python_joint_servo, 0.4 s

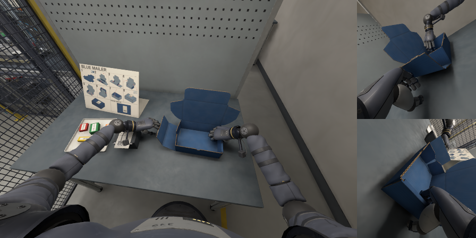R joints 14 27 -19 93 52 -69 -72, 518 -199 20, 31 -13 -94, 16 98 -9, 44, tips 15 14 125, 22 67 123, 4 79 125, -13 79 121, -27 82 109. L joints 23 40 -38 79 110 -45 -79, 534 171 38, 19 -41 -89, -38 81 -45, 20, tips 15 -29 124, 21 -64 125, 4 -64 126, -12 -65 122, -28 -67 109. Torso joints 824. Base. Head 4 51. Camera 122 8 680, 63 5 -78, 8 -100 0
right.servo_j([0.248, 0.468, -0.331, 1.628, 0.907, -1.202, -1.254])
right.gripper.move(0.044)
right.move_thumb(0.015, 0.014, 0.125)
right.move_index(0.022, 0.067, 0.123)
right.move_middle(0.004, 0.079, 0.125)
right.move_ring(-0.013, 0.079, 0.121)
right.move_little(-0.027, 0.082, 0.109)
left.servo_j([0.397, 0.701, -0.661, 1.371, 1.920, -0.788, -1.384])
left.gripper.move(0.020)
left.move_thumb(0.015, -0.029, 0.124)
left.move_index(0.021, -0.064, 0.125)
left.move_middle(0.004, -0.064, 0.126)
left.move_ring(-0.012, -0.065, 0.122)
left.move_little(-0.028, -0.067, 0.109)
torso.move(0.824)
base.move(0.000, 0.000, 0.000)
head.move(0.076, 0.889)

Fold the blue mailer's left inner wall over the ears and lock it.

right.servo_j([0.251, 0.462, -0.346, 1.591, 0.890, -1.196, -1.267])
right.gripper.move(0.053)
right.move_index(0.023, 0.086, 0.127)
right.move_ring(-0.012, 0.079, 0.121)
right.move_little(-0.028, 0.082, 0.109)
left.servo_j([0.407, 0.696, -0.666, 1.360, 1.916, -0.791, -1.379])
left.gripper.move(0.021)
left.move_index(0.020, -0.065, 0.125)
torso.move(0.823)
